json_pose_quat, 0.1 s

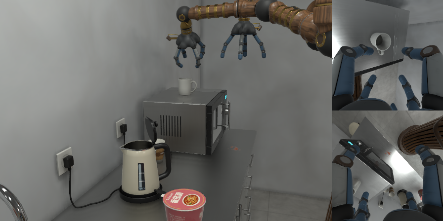R 451 -336 529, 0 0 -100, 0 100 0, 195, tips 0 -110 179, 109 0 179, 0 109 179, -109 0 179. L 738 -325 499, 1 -49 -87, 71 -61 35, 113, tips 0 66 178, 66 0 178, 0 -66 178, -66 0 178. Camera 259 1452 644, 33 -92 -23, -94 -33 -2
{"right": {"position": [0.451, -0.336, 0.529], "rotation": [0.001, 0.000, -1.000, -0.001], "gripper": 0.195, "thumb": [0.000, -0.110, 0.179], "index": [0.109, 0.000, 0.179], "middle": [0.000, 0.109, 0.179], "ring": [-0.109, 0.000, 0.179]}, "left": {"position": [0.738, -0.325, 0.499], "rotation": [0.235, 0.893, 0.371, -0.095], "gripper": 0.113, "thumb": [0.000, 0.066, 0.178], "index": [0.066, 0.000, 0.178], "middle": [0.000, -0.066, 0.178], "ring": [-0.066, 0.000, 0.178]}}

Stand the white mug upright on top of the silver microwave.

{"right": {"rotation": [0.000, 0.000, -1.000, 0.000]}, "left": {"position": [0.716, -0.306, 0.504], "rotation": [0.228, 0.895, 0.371, -0.096], "thumb": [0.000, 0.067, 0.178], "ring": [-0.067, 0.000, 0.178]}}
